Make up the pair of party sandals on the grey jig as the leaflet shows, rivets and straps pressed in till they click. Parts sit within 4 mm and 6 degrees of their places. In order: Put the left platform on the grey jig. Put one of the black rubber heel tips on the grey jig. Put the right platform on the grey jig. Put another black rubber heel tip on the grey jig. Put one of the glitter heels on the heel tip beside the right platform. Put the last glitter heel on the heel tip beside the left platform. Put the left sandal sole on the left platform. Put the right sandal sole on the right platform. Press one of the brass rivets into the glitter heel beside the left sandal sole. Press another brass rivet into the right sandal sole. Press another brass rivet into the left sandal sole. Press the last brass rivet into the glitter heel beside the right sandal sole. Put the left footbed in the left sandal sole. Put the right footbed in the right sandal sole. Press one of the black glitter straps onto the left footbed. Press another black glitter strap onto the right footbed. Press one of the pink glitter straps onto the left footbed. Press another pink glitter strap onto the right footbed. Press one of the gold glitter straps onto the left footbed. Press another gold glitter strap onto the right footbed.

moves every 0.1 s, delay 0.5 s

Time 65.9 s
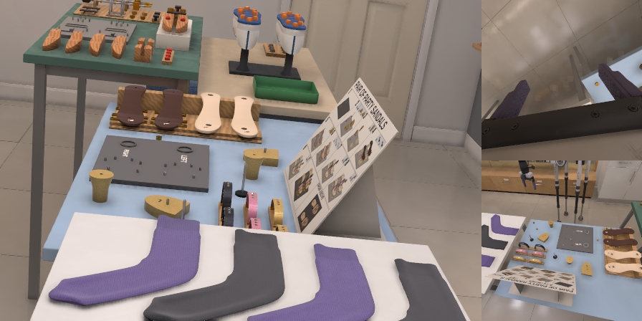C520 R387606579500600500529500596110e305567546

hold
B501502501
B505506505
B511512509
B517518514
B521523518
B525528522
B529533525
B533536527
B535539529
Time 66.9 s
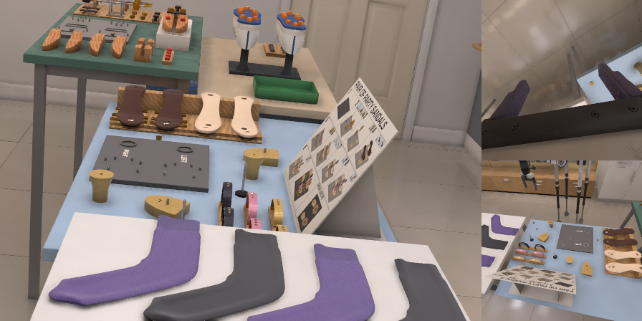C520 R392606584500600500527500596110e310567548

B536541531
B537543533
B537543533
B537542532
B535540530
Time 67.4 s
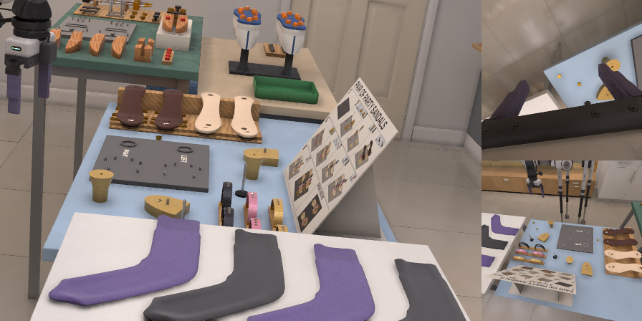C520 R418606611500600500518500598110e337567566

B533538529
B531535527
B528531524
B524527520
B519521517
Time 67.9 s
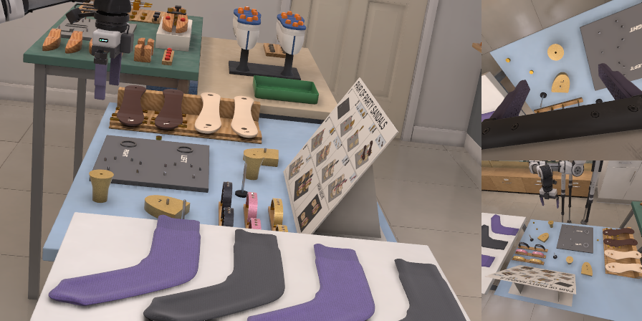C520 R447606649499600500506500600110e372567595

B514516513
B509510508
hold
hold
hold
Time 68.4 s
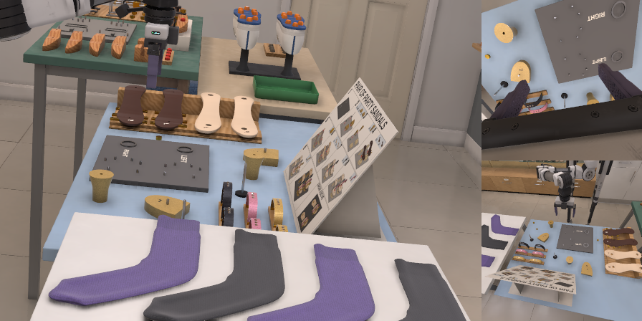C520 R466606681499600500497500600110e398567621

hold
hold
hold
hold
R501497495500506500500e495488499
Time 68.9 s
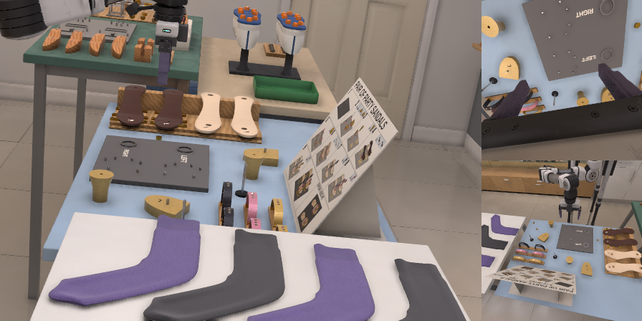C520 R470606687500600500495500600110e404567628

R503496488500513500500e490480498
R504503479500522500500e486486496
R506514473500529500494e485499494
R508520469500533500500e486505494
R508524468500534500500
R507526468500535499500
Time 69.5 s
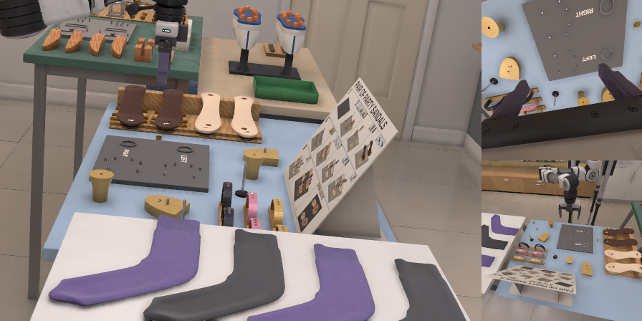C520 R470606686499600500499500600110e403565628

R507527468500535499500
R507527468500534500500
R507527468500534500500
R507527468499534500500
R507527468499534500500
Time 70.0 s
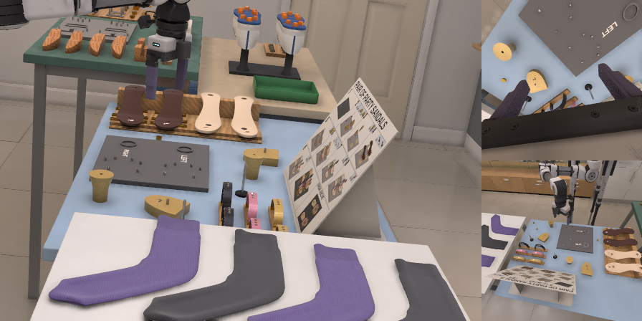C520 R473613672499600500550500587110e396564626

R507528469500534499500
R507530468500534499500
R507533469500534500500
R507534471500531500500
R505530480499522499500
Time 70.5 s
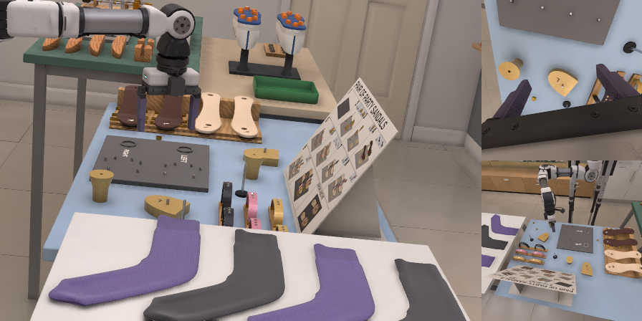C520 R476628654499600500593501538104e391570624

R502522489499512499500
R501512496
R501504499500501500500
R500500500
hold
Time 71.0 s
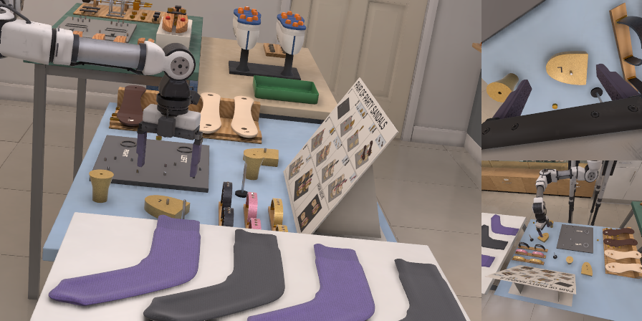C520 R480645637499600500597501475104e391578624

hold
hold
R500510500e500510501
R499520499e499513501
R499524499e499512501
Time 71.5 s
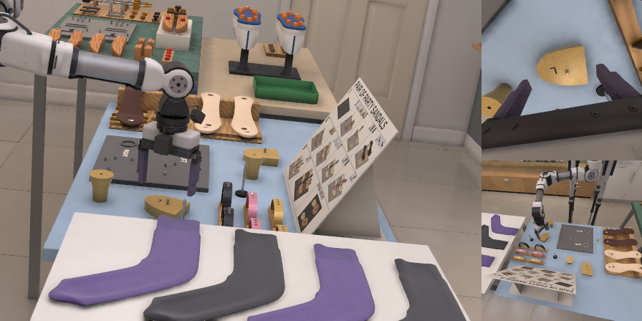C520 R480652634500600500594500465104e391581624

R500522500500500500474e502512502
R501515500
R500508500
R499504500
hold
hold
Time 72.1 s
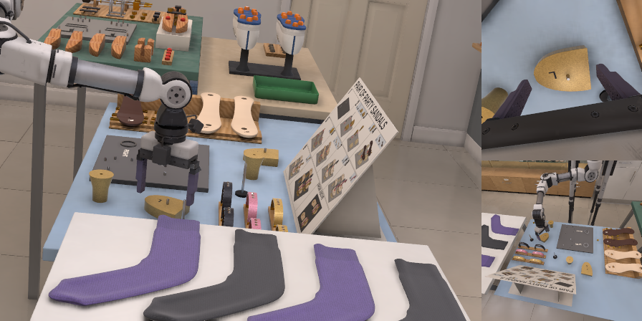C520 R480658634500600500594500465104e391585624

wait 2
R500490501500499500500
R500479503500496500500
R501474514500484500500
R502477526500472500500
R502484532500466500500
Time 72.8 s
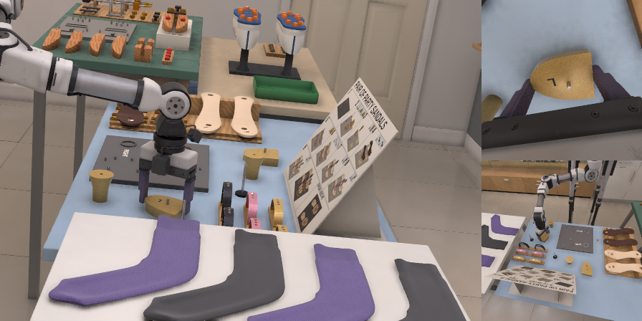C520 R480663634500600500594500465090e392588625

R502490533500464500500
R502494533500463500500
R502496533500463500500
R502496533500464500500
R502496533500464500500e513501505
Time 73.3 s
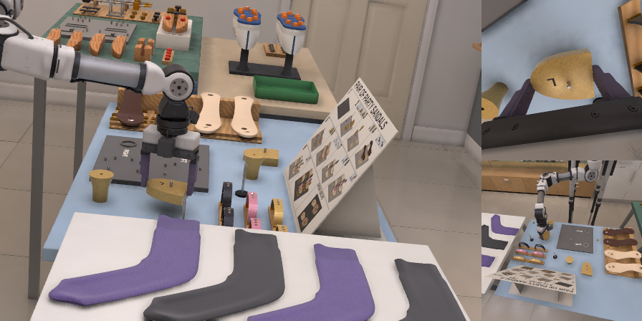C520 R481653640500600500599500487090e392582624

R502496533500464500500
R502497533500464500500
R503498533500464500500
R503499533500464500500
R502503532500464500500
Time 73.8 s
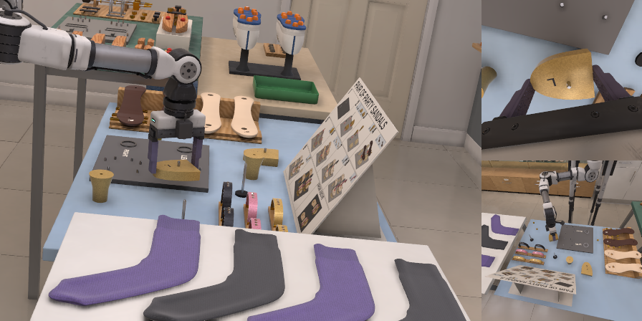C520 R482650658500600500584500554090e398579626

R501509530500467500500
R501516521500478500500
R501519510500489500500
R500513503
hold
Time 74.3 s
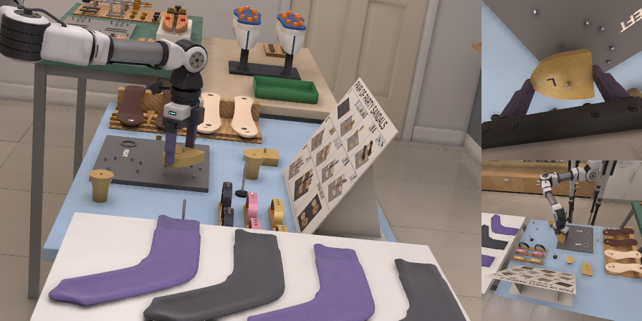C520 R484648676500600500531500595090e407578629

hold
hold
hold
R501501499
R501503499
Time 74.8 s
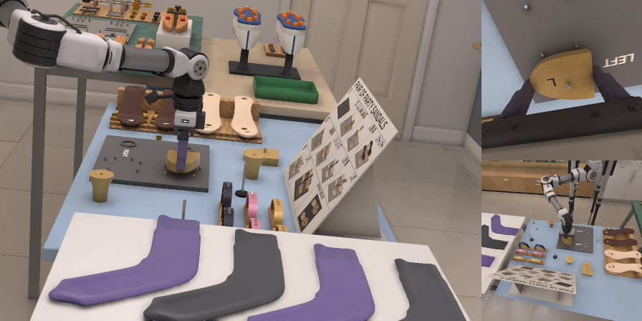C520 R484655685500600500496500600090e412581632

R500504499
R500504500
R500504500
R500504500
R500506500
R500507501e499507500
R500504501
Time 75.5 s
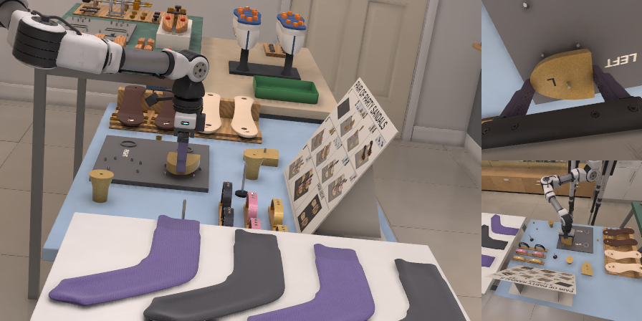C520 R484656685500600500496500600090e412581632

R500501500
hold
hold
R500501500500499500514
R500501500500499500513
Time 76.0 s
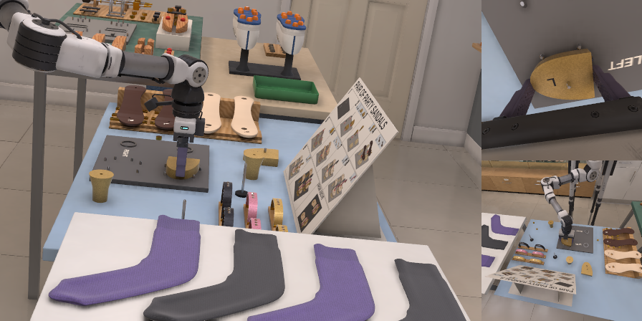C520 R484659685500600500496500600090e412583633

R500501500500500500500
hold
R500494500
R500484500
R504473498500501500500
R510464496500502500500
R521464492500504500460
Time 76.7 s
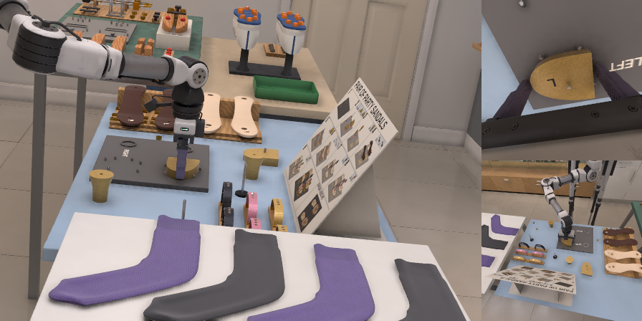C520 R484660685500600500495500600104e412584633

R535472487500507500460
R545480483500509500460
R547485481500509500460
R548488481500510500470
R548492481500510500500
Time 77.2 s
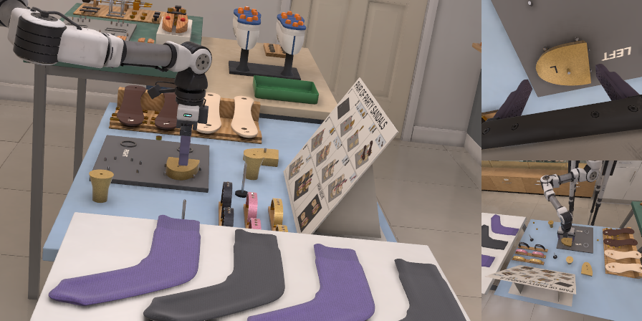C520 R486649684500600500497500600103e413578632

R540500485500508500500
R526509490500505499500
R513512495499502499500
R504507498499501499500
hold
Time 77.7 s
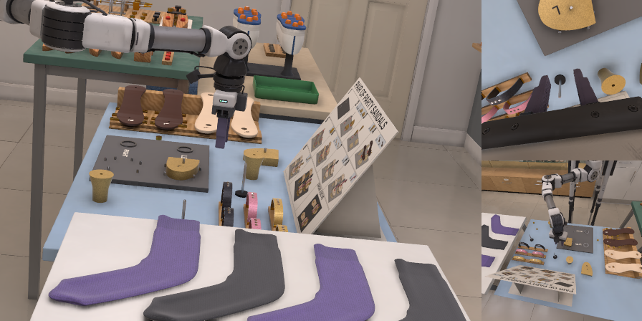C520 R509638675500600500513500599031e425573641

hold
hold
R501508499
R501515498
R501521498
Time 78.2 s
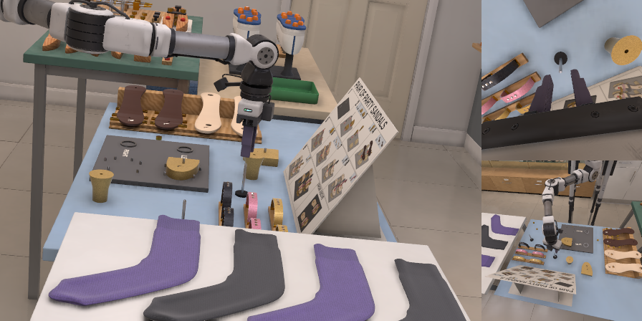C520 R522640670500600500521500598030e434575649

R501523499
R500521500
R500517500500500500470
R500511500
R500507500
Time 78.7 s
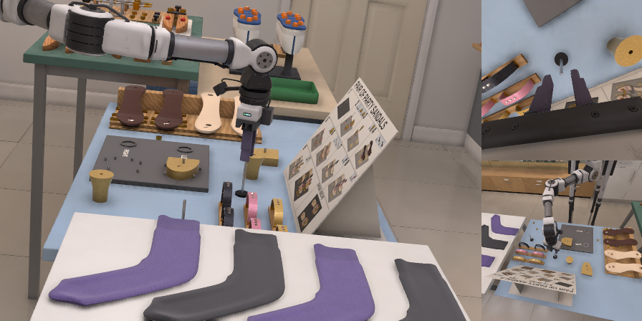C520 R522643670500600500521500598030e434577649

hold
hold
R500500500
hold
hold
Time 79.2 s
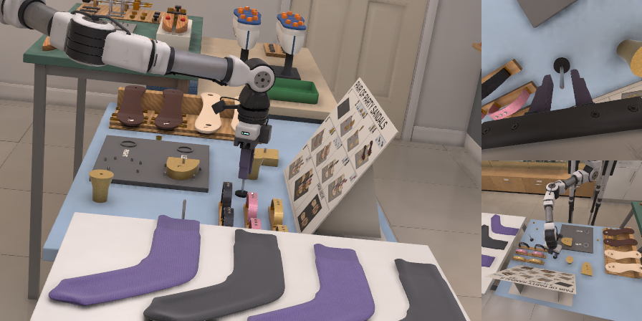C520 R522653669500600500521500598029e434582650

hold
R500490500
R498479502500501500500
R490474514500506500500
R480476528500511500500e490490489
R474483538500514500500e492495491
R471491541500517501500e493495493
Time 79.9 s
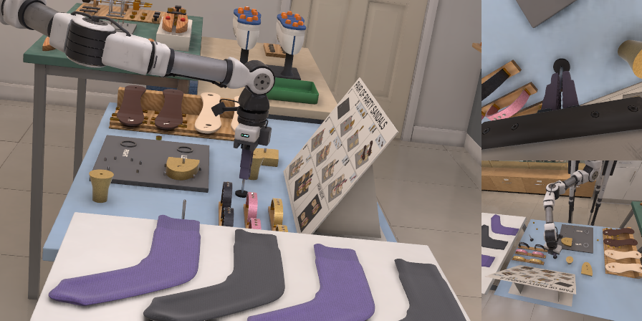C520 R522654669500600500521500598005e434582650

R470495544501518501500e496495496
R469499544501518501500e498500498
R470498544500517500500
R469499544500517500500
R469500544501518501500
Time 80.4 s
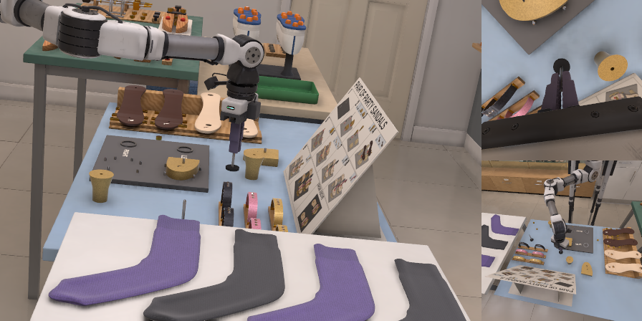C520 R513642682501600500538500592005e431577646

R470501544501518501500
R471505542500517500500
R473509539500516500500
R481514527501511501500
R491516514501505501500
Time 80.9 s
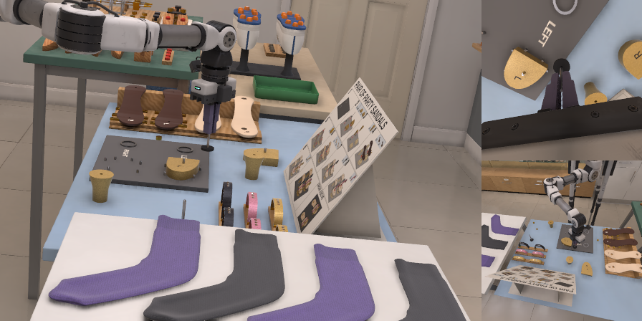C520 R497641706501600499566500575005e430575645

R497511504500502500500
hold
R500500500
hold
hold
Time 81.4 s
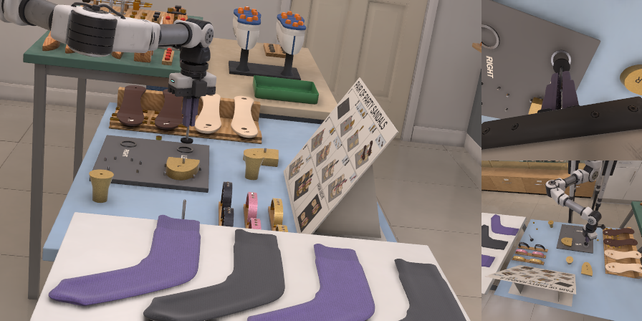C520 R484646725500600500584500555005e435577650

R500502500
R501504499
R501504499
R500504500
R500504500
R500504500
R500504500e499505499
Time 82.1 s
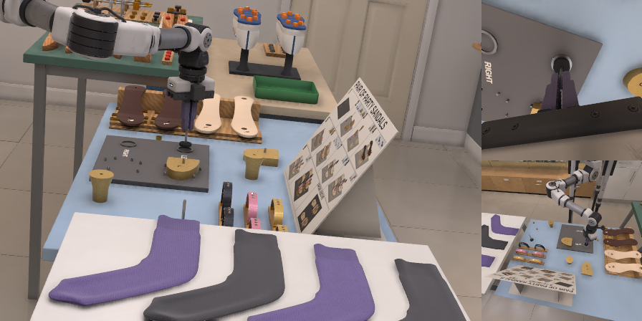C520 R484648726500600500584500554005e435578650

R500503500e498506498
hold
R500501500
hold
hold
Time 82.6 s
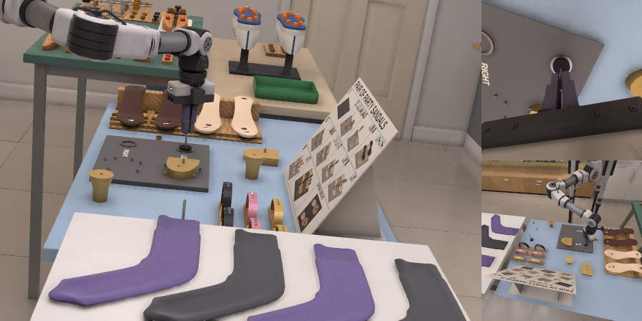C520 R484651726500600500584500554005e435579650

R500495500
R500490500
R500492500
R499497500
hold
hold
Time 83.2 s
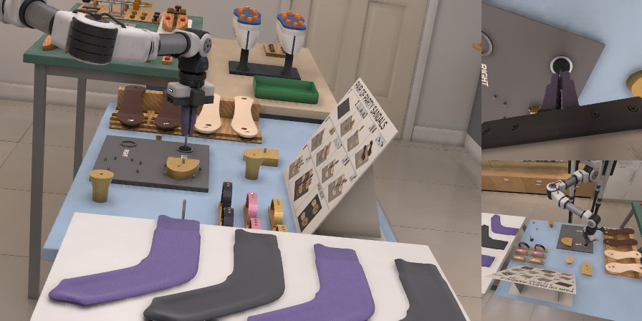C520 R484651726500600500584500554005e435581650

R500502500499500499500
R500504500498500499500
R500504500499500499500
R501503500
R500504500
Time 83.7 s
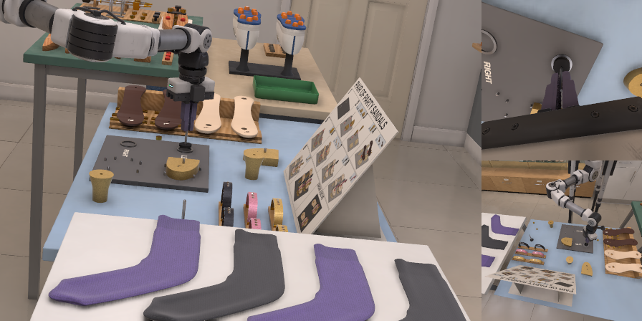C520 R484649726500600500584500554005e435579650

R500504500
R500504500
R500503500
R500503500
hold
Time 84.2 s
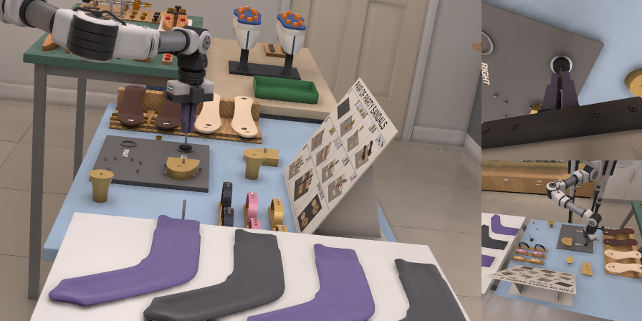C520 R484650726501600498584500554005e435580650

hold
R500503500499500500515
hold
R500503500500500500500
hold
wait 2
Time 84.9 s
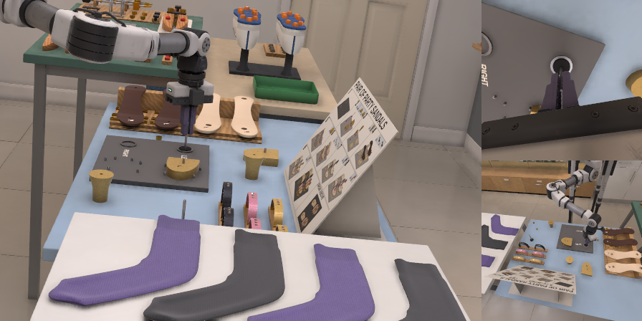C520 R484651726501600498584500554005e435580651

R500495500
R500486500
R500475500
R500466499
R507466499500503500500
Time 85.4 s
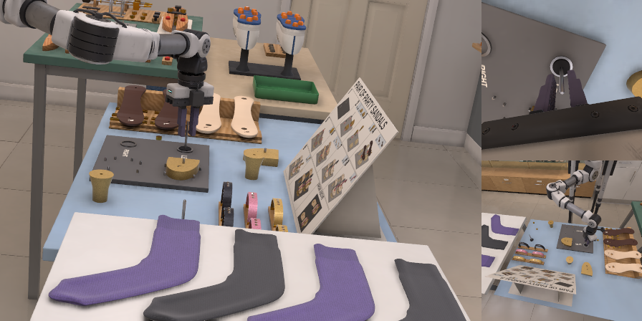C520 R484652726501600498584500554020e436581651

R521473498500507500500
R535486497501512501540
R544500498501515501540
R547509500501516500540
R548513503500517500540
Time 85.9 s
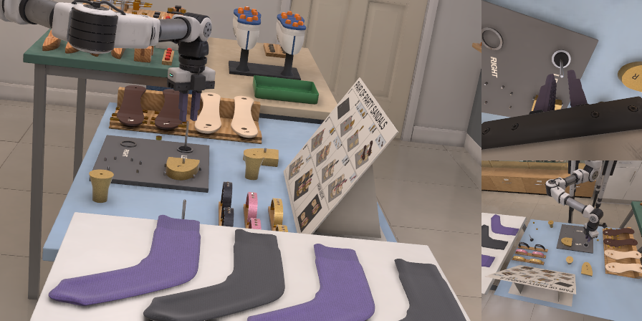C520 R484640726502600498584500554020e435575650

R547515506500517500540
R547516510501516499540
R545518512501516499540
R541521513500515500540
R531522511500511500527
